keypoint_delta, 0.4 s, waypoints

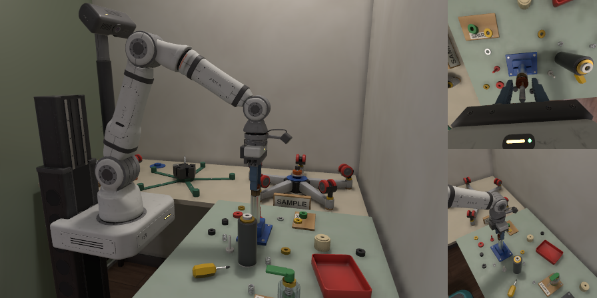R 90 299 864, -1 100 0, -31 0 -95, 40. Camera 465, 0 22 98, 100 1 0

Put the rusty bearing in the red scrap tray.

R500500500488500462512501538
